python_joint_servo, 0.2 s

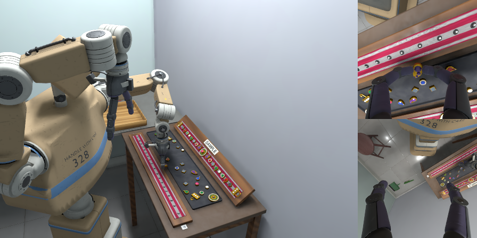R joints 170 1 -146 76 51 99 174, 280 -99 540, 0 0 -100, 0 100 0, 126, tips 0 -74 146, 0 74 147. L joints 91 57 -115 126 -70 -15 83, 275 342 43, 1 1 -100, -29 96 0, 16, tips 0 17 130, 0 -15 131. Torso joints 521. Base. Camera 589 -758 947, -18 85 -49, 97 22 2
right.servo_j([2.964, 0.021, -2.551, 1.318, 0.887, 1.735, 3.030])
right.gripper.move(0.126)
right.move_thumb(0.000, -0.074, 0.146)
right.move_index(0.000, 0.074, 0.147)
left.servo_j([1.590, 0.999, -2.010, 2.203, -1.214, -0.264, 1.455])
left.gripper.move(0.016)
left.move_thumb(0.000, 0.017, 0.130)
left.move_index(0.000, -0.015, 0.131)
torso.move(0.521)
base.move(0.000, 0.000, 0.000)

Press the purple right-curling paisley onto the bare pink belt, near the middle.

right.servo_j([2.964, 0.021, -2.549, 1.317, 0.886, 1.735, 3.031])
left.servo_j([1.552, 0.892, -1.984, 2.266, -1.240, -0.296, 1.886])
left.gripper.move(0.001)
left.move_thumb(0.000, 0.010, 0.126)
left.move_index(0.000, -0.003, 0.125)
